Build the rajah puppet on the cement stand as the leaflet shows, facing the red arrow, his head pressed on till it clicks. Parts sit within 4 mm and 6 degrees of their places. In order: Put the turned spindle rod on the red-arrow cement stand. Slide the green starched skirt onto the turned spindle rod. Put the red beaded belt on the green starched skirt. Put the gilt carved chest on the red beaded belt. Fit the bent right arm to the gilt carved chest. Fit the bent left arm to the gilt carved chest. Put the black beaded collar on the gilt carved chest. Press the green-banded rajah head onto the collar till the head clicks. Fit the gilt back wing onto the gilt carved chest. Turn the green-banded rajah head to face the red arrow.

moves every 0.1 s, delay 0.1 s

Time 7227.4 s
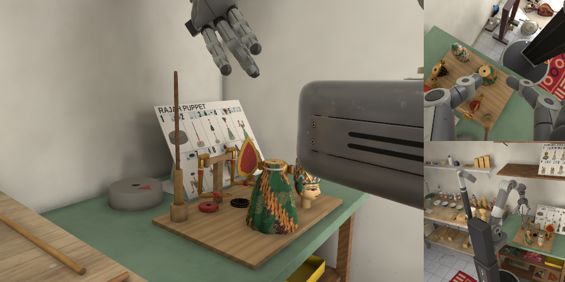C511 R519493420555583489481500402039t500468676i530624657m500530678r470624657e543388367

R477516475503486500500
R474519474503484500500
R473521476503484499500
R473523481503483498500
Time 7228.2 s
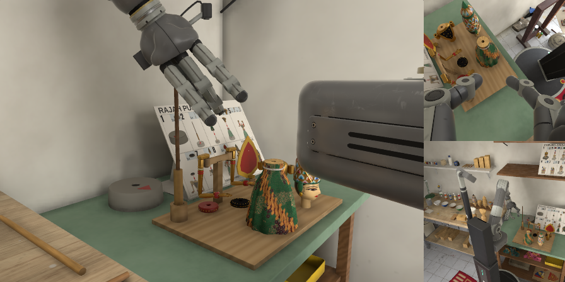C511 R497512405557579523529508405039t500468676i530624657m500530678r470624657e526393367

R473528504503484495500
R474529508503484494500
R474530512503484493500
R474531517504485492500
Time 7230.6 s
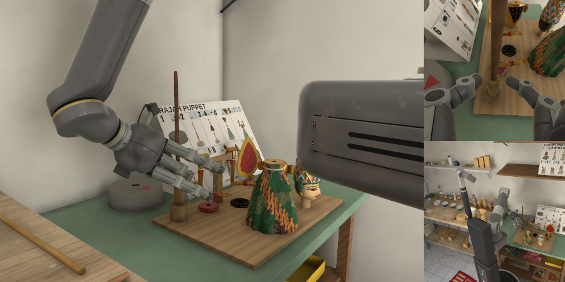C511 R479552432554559560574501433039t500468676i530624657m500530678r470624657e496430378

Rt500504500m500495500
Rt500505500m500494500
Rt500505500
Rt500505500m500494500
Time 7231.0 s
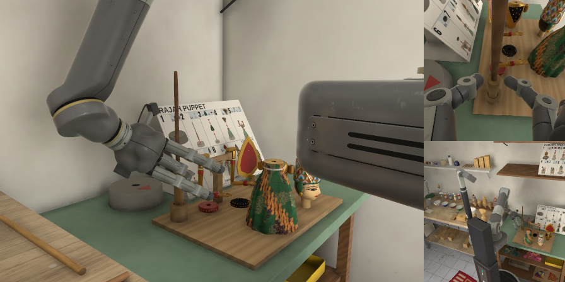C511 R479552432554559560574501433032t500471676i530624657m500526678r470624657e496429378

Rt500505500m500494500
Rt500505500m500494500
Rt500505500m500494500
Rt500505500m500494500
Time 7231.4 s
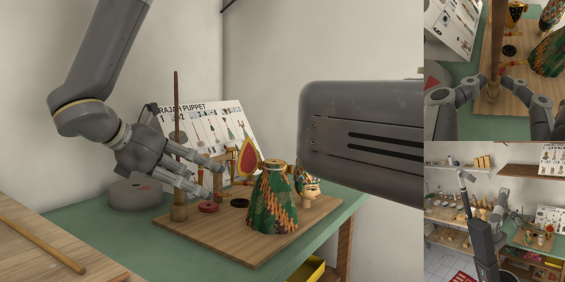C511 R479552432554559560574501433020t500476676i530624657m500520679r470624657e496429378

Rt500502499m500496498
Rt500506497i500495504m500489495r500495504
Rt500510496i500493506m500483492r500493506
Rt500511496i500493506m500483493r500493506
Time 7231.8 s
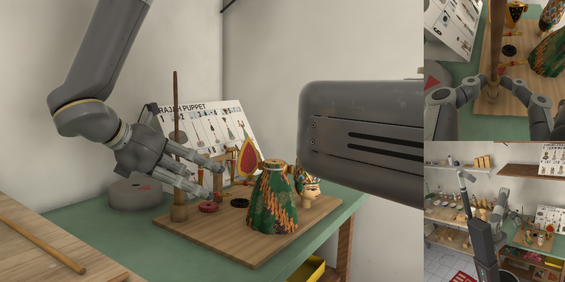C511 R479552432554559560574501433017t500477675i530621660m500517678r470621660e496429378

Rt500511496i500492506m500483493r500492506
Ri500492506r500492506
Ri500492506r500492506
Ri500492505r500492505
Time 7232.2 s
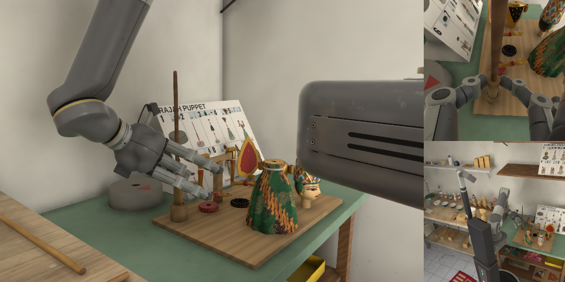C511 R479552432554559560574501433016t500478675i530613666m500517678r470613666e496429378

Ri500492505r500492505
Ri500492505r500492505
R500498500i500492505r500492505
R500495500
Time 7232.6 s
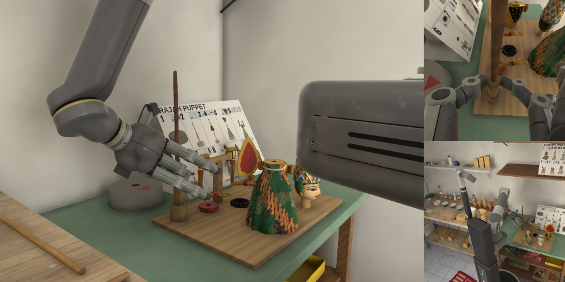C511 R479552432554559560574501433016t500478675i530602673m500517678r470602673e496429378

R500489500e505493501
R500483500
R500479500
R499477500
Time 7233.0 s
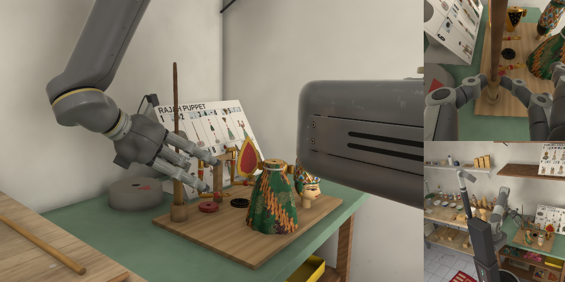C511 R479547433554559560574501433016t500478675i530599675m500517678r470599675e498426378

R495478505500497500500
R490481513500494500500
R484486522500490499500
R478490528500487499500
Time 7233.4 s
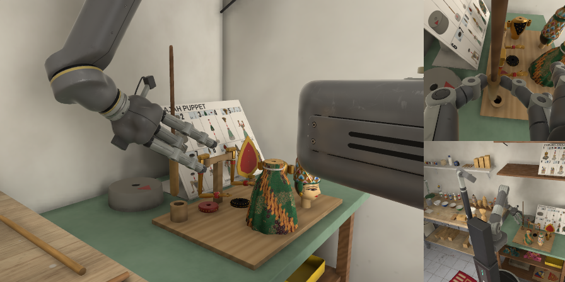C511 R476537437549559564579501438016t500478675i530599675m500517678r470599675e501420376

R476494531500486500500e505501507
R476496533500485501500
R476498534500484501500
R475499533500484500500
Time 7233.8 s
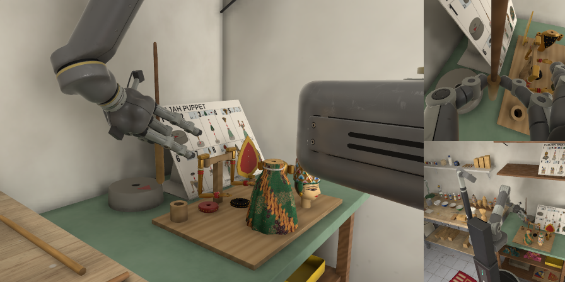C511 R464535453533559574592500460016t500478675i530599675m500517678r470599675e503420379

R476501531501485500500
R478502530501486501500
R484503522500489501500e506505511
R490502514500492501500
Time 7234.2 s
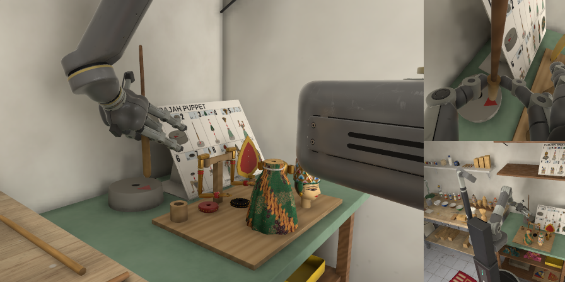C511 R455535465519559579597500477016t500478675i530599675m500517678r470599675e503423381

R495501507
hold
hold
hold
R497502501500499500500
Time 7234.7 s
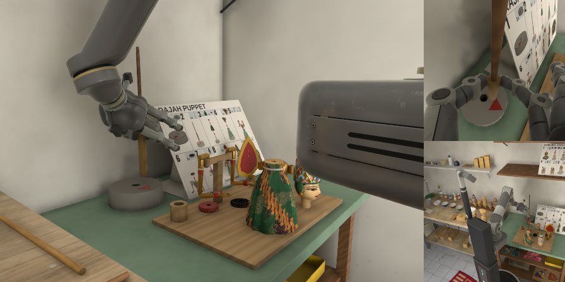C511 R453536468515559580598500482016t500478675i530599675m500517678r470599675e504424383

R492506503499499500500
R487510504
R485512505499500500500
R489510504
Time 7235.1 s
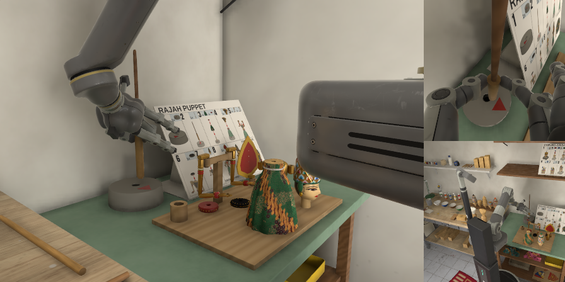C511 R449539469514560579598500482016t500478675i530599675m500517678r470599675e503427384

R495508502
R499507500
R500506500
R500504500
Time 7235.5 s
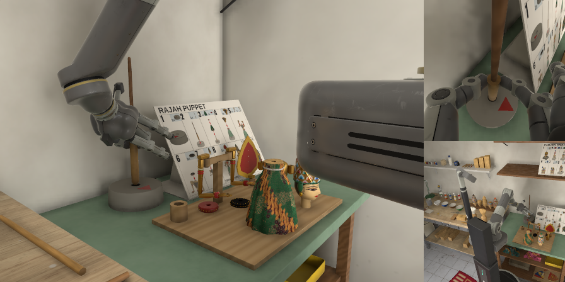C511 R446543470514560579598500482016t500478675i530599675m500517678r470599675e500432385

R500503500
hold
hold
hold
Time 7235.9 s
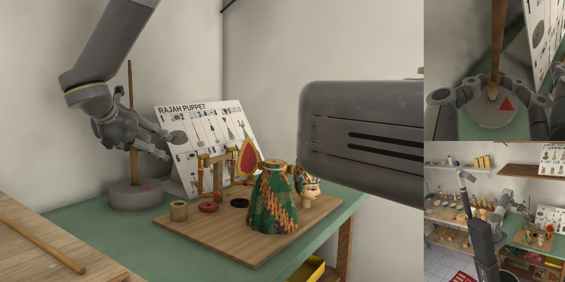C511 R446544470514560579598500482016t500478675i530599675m500517678r470599675e500433385

R500503500
R500506500
R500510500
R500512500
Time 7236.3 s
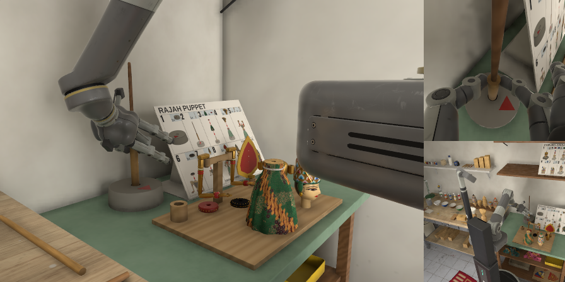C511 R446547470514560579598500482016t500478675i530599675m500517678r470599675e499435386

R500513500
R500513500
R500509500
R500505500
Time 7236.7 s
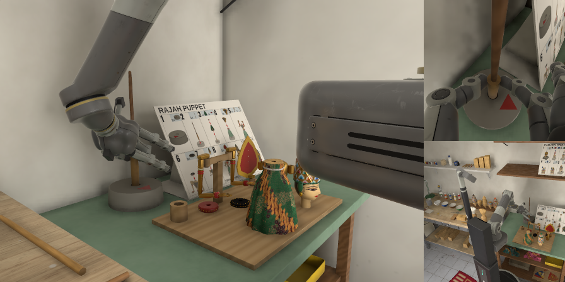C511 R446552470514560579598500482016t500478675i530599675m500517678r470599675e497438386

hold
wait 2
Rt500506498m500492497
Rt500499500m500499500
Rt500498500m500501500
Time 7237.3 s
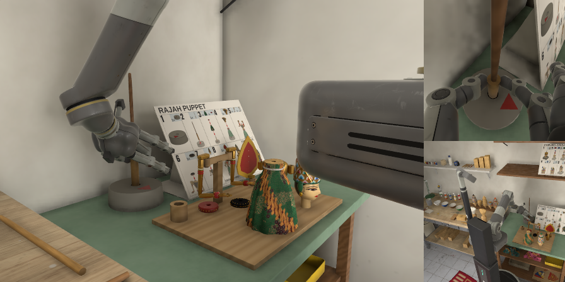C511 R446553470514560579598500483016t500478675i530599675m500517678r470599675e497439386

Rt500497500m500502500
Rt500497500m500503500
Rt500492500i500507496m500510500r500507496
Rt500492500i500514491m500510500r500514491
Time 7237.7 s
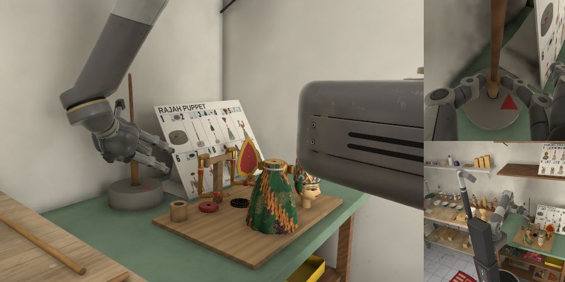C511 R446553470514560579598500483022t500475675i530599675m500520678r470599675e497439386

Rt500494500i500515491m500508500r500515491
Ri500515490r500515490
Ri500513490r500513490
R499499498i500507494r500508494
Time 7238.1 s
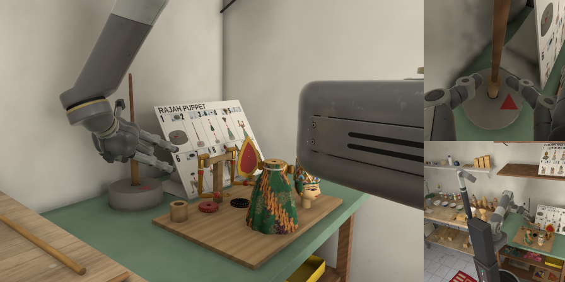C511 R446553470514560579598500483039t500468676i530617664m500530678r470617664e497439386

R499496494i500505496r500505496e502496500
R498491489i500505496r500504496
R498488484
R497488483
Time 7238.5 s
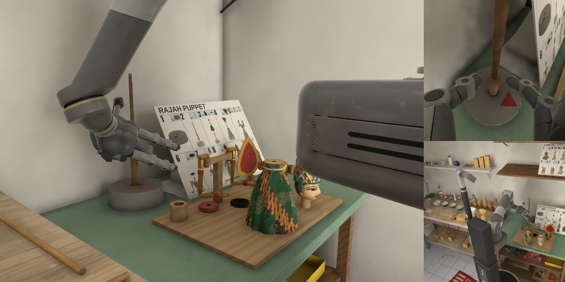C511 R445551468514560579598500483039t500467676i530622659m500530678r470623659e498437386

R498490487i500502498
R500494493
hold
Ri500503497
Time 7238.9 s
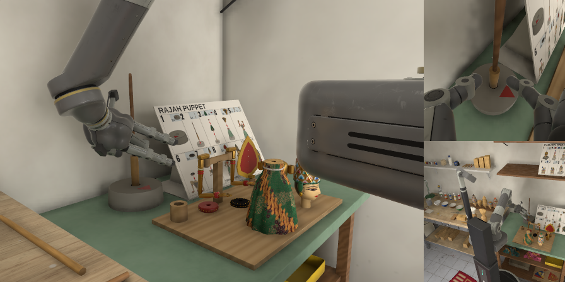C511 R444546462514560579598500483039t500467676i530623659m500530678r470625657e497432382

hold
R500500500
R503498498500501500500t500492500m500509500
R509496495499503499500t500488500m500512500
R518493491499506499500m500511500
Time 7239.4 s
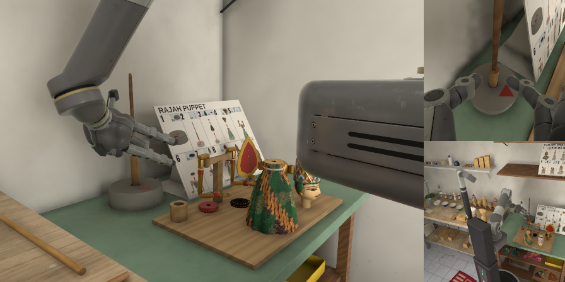C511 R445546461514560579598500482042t500466676i530622659m500532678r470625657e497432382

R529489486500509499500
R537487481500512498500e508482495
R540485480500514498500e509482495
R541486480501514498500e508483494
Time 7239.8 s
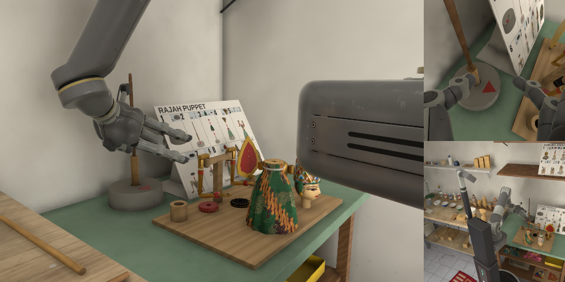C511 R457542455525560576595498470062t500456676i530622659m500542678r470625657e500425380

R542488479501514497500
R542489479501514496500
R542490479503514496500
R542491479504514496500
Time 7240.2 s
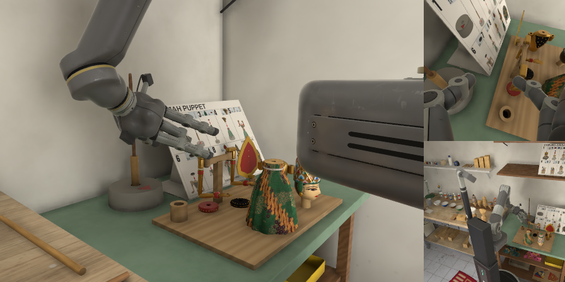C511 R478536444544557569586496449063t500456676i530622659m500542678r470625657e504417376

R542492479504514496500
R542492480504514496500e504494498
R542494480505513496500e503496499
R542495479505513495500e500498498
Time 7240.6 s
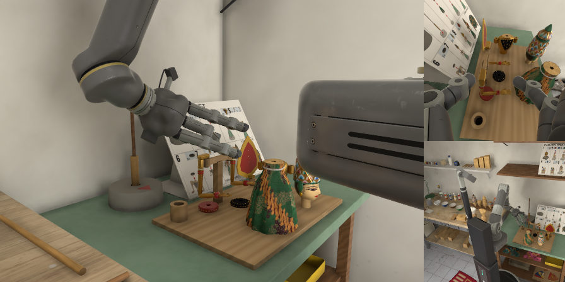C511 R497532434560550562574496433063t500456676i530622659m500542678r470625657e506413374

R542496479506513495500e499500498
R541497480507512495500e498502500
R540498481507511495500
R533499484505509495500
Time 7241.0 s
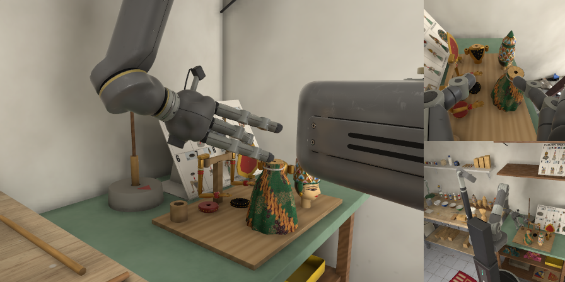C511 R515530425573540555561498421063t500456676i530622659m500542678r470625657e505413374

R522499489504506496500
R512499493502504498500
R505500497
hold
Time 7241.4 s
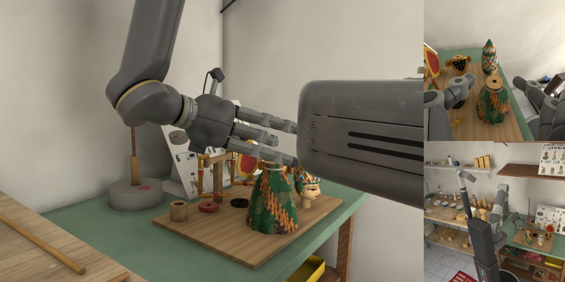C511 R524529420579535551554500416063t500456676i530622659m500542678r470625657e504414374

hold
hold
R502503501
R504507503
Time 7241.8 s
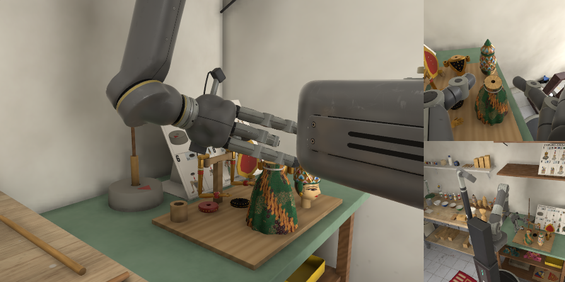C511 R524529420579535550554500416063t500456676i530622659m500542678r470625657e504414374

R507512505
R510517506501500500500
R511520507
R511520508
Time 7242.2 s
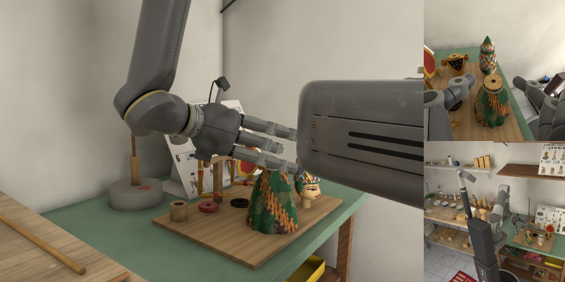C511 R527535422579534551554500416063t500456676i530622659m500542678r470625657e503418377

R511519508
R511518507e501514513
R508514505
R505508503
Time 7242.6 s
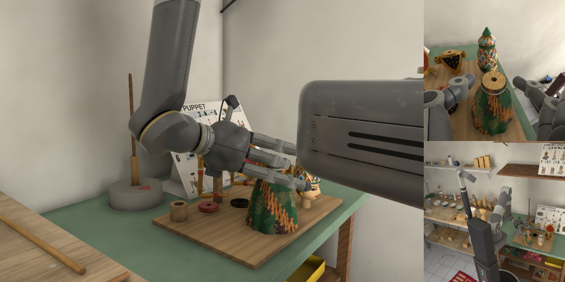C511 R532543425579534551554500416063t500456676i530622659m500542678r470625657e502425382

R502503501
hold
hold
Rt500505500i500502498m500495500
hold
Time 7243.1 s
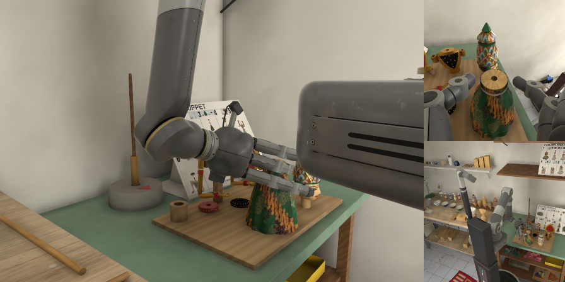C511 R533546426579534551554500416063t500456676i530622659m500542678r470625657e502426383

Rm500495500
Rt500505500i500503497m500495500
Rt500505500m500495500
Rm500495500
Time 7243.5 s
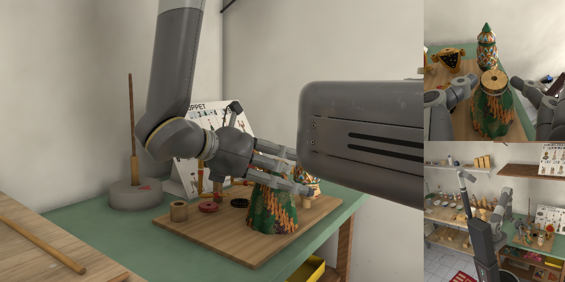C511 R533546426579534551554500416052t500461676i530621660m500536678r470625657e502426383

Rt500505500m500495500
Rt500505500m500495500
Rm500495500
Rt500502500m500496499
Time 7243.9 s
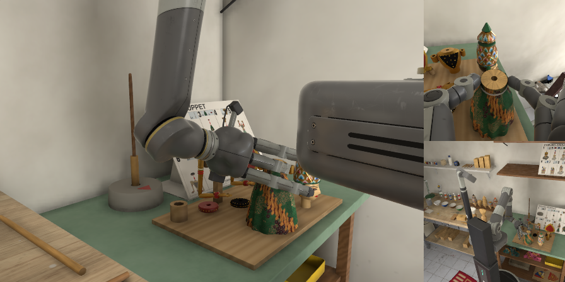C511 R533546426579534551554500416043t500466676i530621661m500532678r470625657e502426383

Rt500506498i500501499m500488496r500495504
Rt500512497i500497502m500481494r500493506
Rt500513496i500494505m500479493r500493506
Rt500514496i500493505r500492506
Ri500495503r500492506
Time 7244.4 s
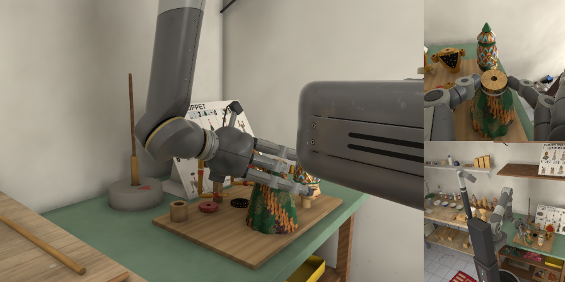C511 R533546426579534551554500416039t500467675i530614666m500530678r470618662e502426383

Ri500496503m500479494r500492505
Ri500493504r500492505
R500499500i500493504r500492505
R500497500i500496502r500492505
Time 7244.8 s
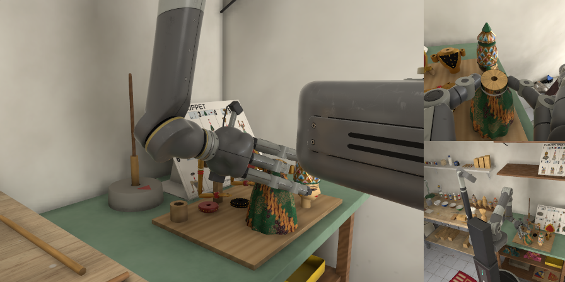C511 R533546426579534551554500416039t500467675i530609669m500530678r470609668e502426383

R500492500i500496502m500479493r500492505
R500485500i500495503r500491504
R498479499500499500500
R494475498500498500500i500496502r500495502
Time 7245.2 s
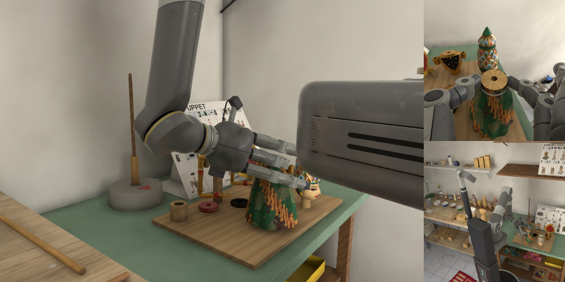C511 R533542426579534551554500416039t500467675i530602673m500530678r470600674e503423382

R485471497500496499500
R474468496500492499500
R466465497500490500500e505476476
R463464498501489500500i500498500e507476476
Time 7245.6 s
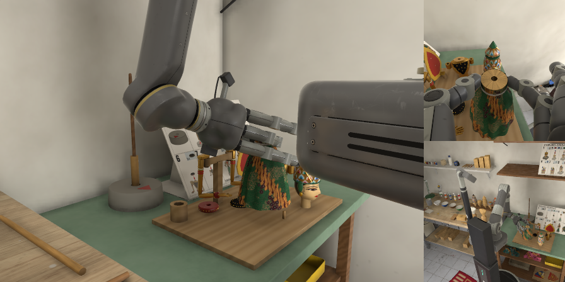C511 R526529425575534557560500420039t500467675i530598675m500530678r470595676e506413374

R463464500501488500500e507477475
R464464501501487499500e509478476
R465463504501487499500i500499501
R465463508500487500500
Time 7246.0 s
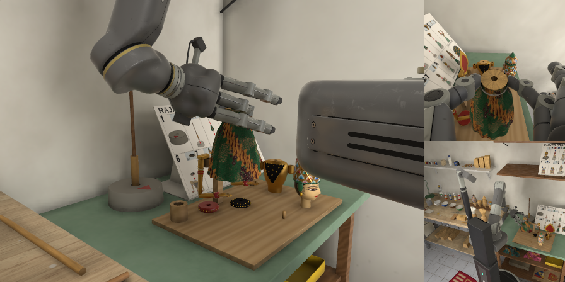C511 R510513426563534569574500433039t500467675i530596676m500530678r470595676e509402363

R466463511500486500500
R467463513501486500500
R469463515501486500500
R470464519500486500500
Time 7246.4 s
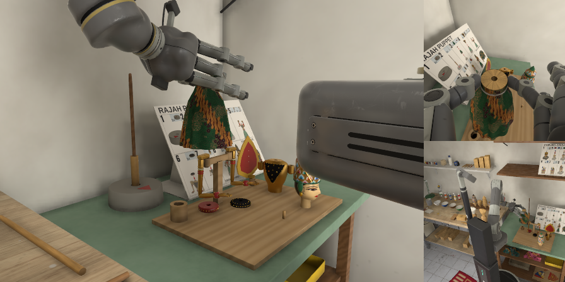C511 R492494432545534582588500452039t500467675i530595677m500530678r470595676e518392353

R472464522500486500500
R475465525501486500500
R477465527501485501500
R478466530500485501500
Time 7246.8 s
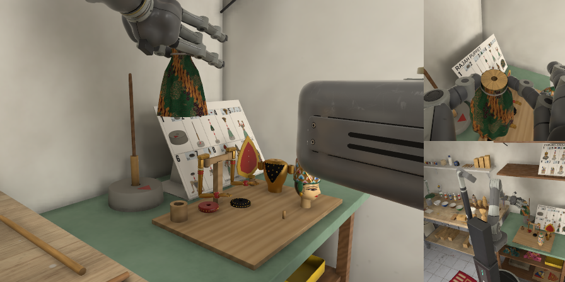C511 R480479442527534590596500471039t500467675i530595677m500530678r470595676e527386350

R480467533500486500500
R482468536500486500500
R484470538500486501500
R487472539500486501500
